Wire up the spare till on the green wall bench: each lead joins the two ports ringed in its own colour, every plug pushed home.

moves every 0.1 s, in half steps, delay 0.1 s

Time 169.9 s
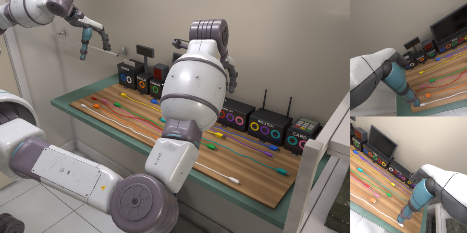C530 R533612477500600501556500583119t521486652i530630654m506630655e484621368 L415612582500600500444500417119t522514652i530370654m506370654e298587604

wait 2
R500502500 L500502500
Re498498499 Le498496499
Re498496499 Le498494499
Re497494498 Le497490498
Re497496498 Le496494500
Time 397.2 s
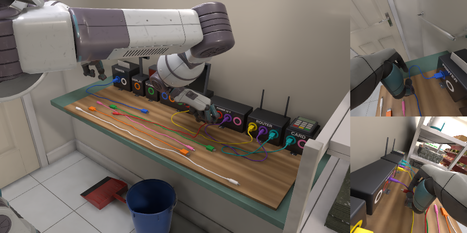C530 R535667525535593502570475434000t525545632i527570634m509556577e520557457 L407654606514596524584501446013t524465633i526418635m509446593e327545585

R525504532t502513494i502489494
R514500520t502515492i502487492
R504498509t502514493i502487493
R501500503t502510495i502491495m500500499
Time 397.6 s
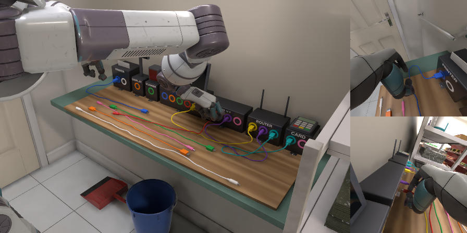C530 R539668531536593503570475433000t525546632i527570634m509556578e518558459 L407654606514596524584501446013t524465633i526418635m509446593e327545585

Rt502508496i502493496 L500500500
hold
Rm500500501
Ri501492496
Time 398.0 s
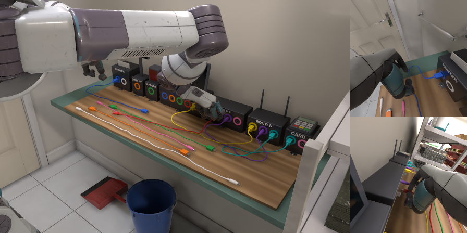C530 R539668531536593503570475433000t525545632i528570634m509556577e518558459 L407654606514596524584501446013t524465633i526418635m509446593e327545585

R502500501501498498500
R502502504504496498500
R503502507504496498500
R506500506
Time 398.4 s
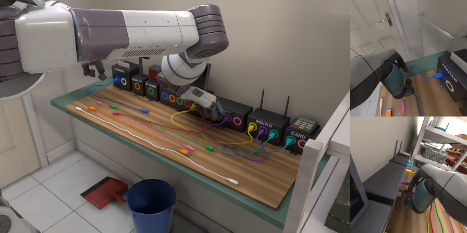C530 R539668532537593505571475434000t525545632i528570634m509556579e519558459 L407654606514596524584501446013t524465633i526418635m509446593e327545585

R506500506501500498500
R504500505
R503502507
R506500509
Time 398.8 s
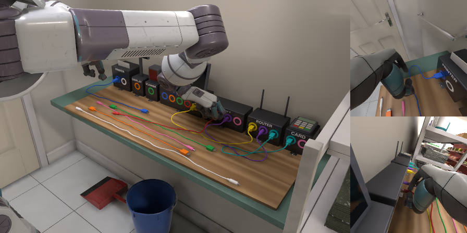C530 R540668533538592506570475434000t525546632i528570634m509556579e518558460 L407654606514596524584501446013t524465633i526418635m509446593e327545585

R506500509t502509496i501491496
Rt503511495i502489494
Rt503513494i502487493
Rt504515492i503485491
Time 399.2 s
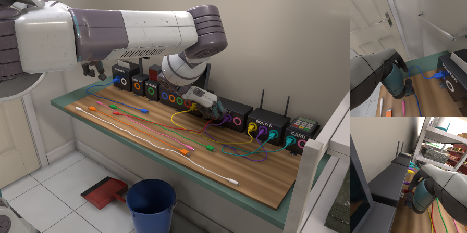C530 R541668533538592506570475434000t524546632i528570634m509556579e518558460 L407654606514596524584501446013t524465633i526418635m509446593e327545585

Rt504517491i503484490
Rt505522487i504479486
R506502506t505523487i505479486
R508502510t505524486i505477485
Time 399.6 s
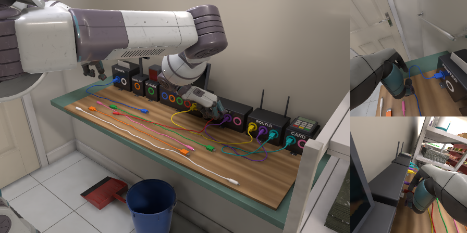C530 R541668533538592506570475434000t524546632i528570634m509556579e518559460 L407654606514596524584501446013t524465633i526418635m509446593e327545585

R511502513
R513500517
R515500521
R515500521
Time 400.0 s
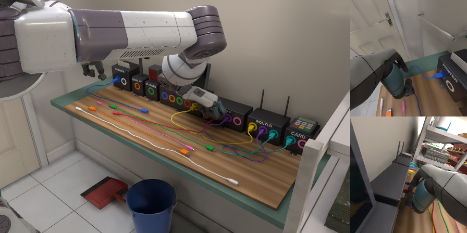C530 R542668534538592506570475434000t523547632i527570634m509556579e517559461 L407654606514596524584501446013t524465633i526418635m509446593e327545585

hold
R508502510
R504502505
R502502504
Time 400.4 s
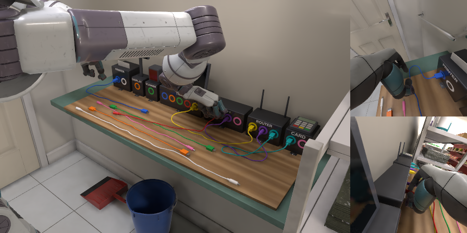C530 R542668535538592506570475434000t522547632i527570635m509556579e517559461 L407654606514596524584501446013t524465633i526418635m509446593e327545585

hold
hold
hold
hold
R499502502t502512494i502487494
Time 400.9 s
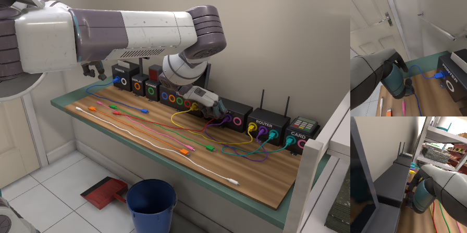C530 R542668535538592506571475434000t523547632i527570635m509556579e517559461 L407654606514596524584501446013t524465633i526418635m509446593e327545585

R497502498t499500500i500499500
R498502496t500499500i500501500
R498502496
Rt500499499
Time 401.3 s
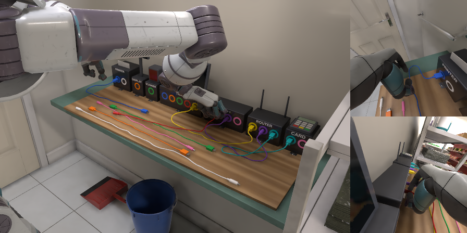C530 R542668534538592506571475434000t523545633i527572635m509556579e518559460 L407654606514596524584501446013t524465633i526418635m509446593e327545585

R498500496i500501500
Rt500495500i500505500m500500501
R496496495t500493501i499508500m500499506
R489478487500498500500t501492501m500498509
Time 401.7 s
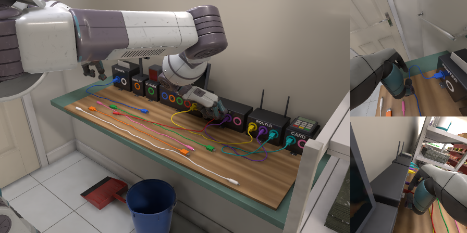C530 R541668533538592506571475434005t523541632i527576635m509555580e518559460 L407654606514596524584501446013t524465633i526418635m509446593e327545585

R478458475500496500500t501497501i499503501m500498509
R463450465501484503500m500500507
R446458465501470505500i500499500m500501505e529444457
R433472483503462507500m500501504e519452469
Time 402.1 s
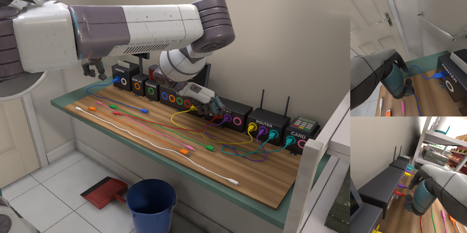C530 R534659528536593511578476442009t524538633i526579636m509554590e523550453 L407654606514596524584501446013t524465633i526418635m509446593e327545585

R425484504503462507500
R421492518501462505500
R420496524500460507500
R422496525500460507500
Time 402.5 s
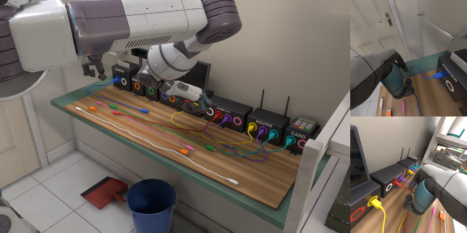C530 R518657530528594521592480465009t524538633i526579635m509555593e524544452 L407654606514596524584501446013t524465633i526418635m509446593e327545585

R423494523500462507500
R421496522500462507500
R423496523500462507500
R423496526500460507500
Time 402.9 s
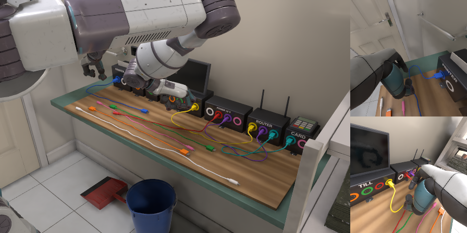C530 R502656535517595527598484491009t524538633i526579635m509555593e522541454 L407654606514596524584501446013t524465633i526418635m509446593e327545585

R423496526500460507500e492482514
R422496525500462507500e491482515
R423496523500462507500e491484515
R423496526499460506500
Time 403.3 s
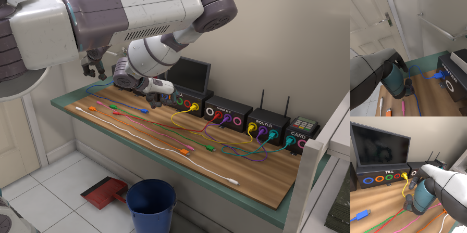C530 R485655541505595530598489519009t524538633i526579635m509555593e520538457 L407654606514596524584501446013t524465633i526418635m509446593e327545585

R422496525498460508500
R423494526498462508500
R423494526498462508500
R421496527497460505500
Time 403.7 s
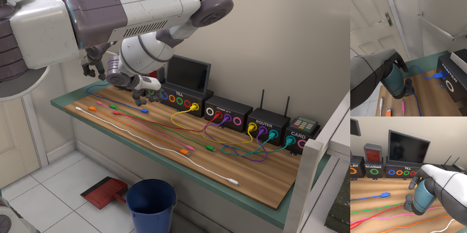C530 R469654546493596528589493545009t524538633i526579635m509555593e518536461 L407654606514596524584501446013t524465633i526418635m509446593e327545585

R422498528497460505500e498516503
R425502527497462505500e501524503
R434512523496466507500e498522508
R453524516497470505500e501530503
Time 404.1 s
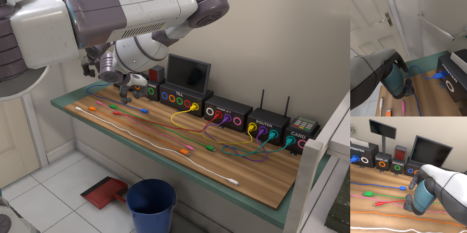C530 R453655551484596522574497567009t524538633i526579635m509555593e516539464 L407654606514596524584501446013t524465633i526418635m509446593e327546585

R475532510498476503500e511546486
R491526504501486503500e511540481
R502512501501494503500e507520488
hold
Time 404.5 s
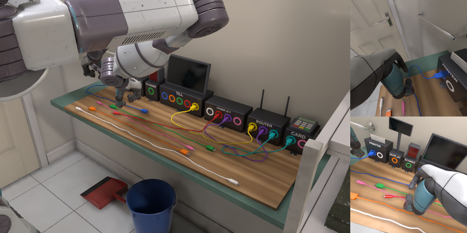C530 R449659552480596519566499575009t524538633i526579635m509555593e518545462 L407654606514596524584501446013t524465633i526418635m509446593e327545585

hold
R482516515500490500500e497520505
R468530530500476500500e494546506
R455546538500468500500e491562511
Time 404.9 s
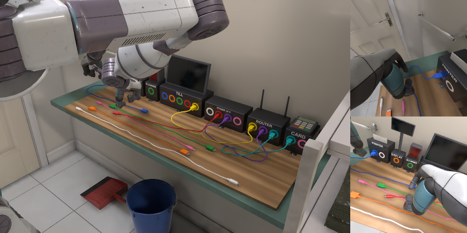C530 R446662555479596517560499580009t524538633i526579635m509555593e517549463 L407654606514596524584501446013t524465633i526418635m509446593e327545585

R456550541500466500500e490568508
R459552533502470501500e486562512
R465550523502476501500e486564503
R475548510e494568491
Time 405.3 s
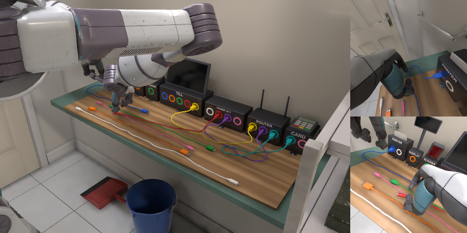C530 R438673561476596512542499591009t524538633i526579635m509555593e514561465 L407654606514596524584501446013t524465633i526418635m509446593e327545585

R487540502e496558488
R493524489e501536487
R494506482502500501500
R493508484
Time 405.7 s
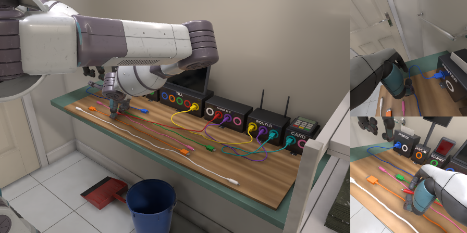C530 R435678560475596512540499592009t524538633i526580635m509555593e514569463 L407654606514596524584501446013t524465633i526418635m509446593e327545585

R498514492
R498514496
Ri500498501
hold
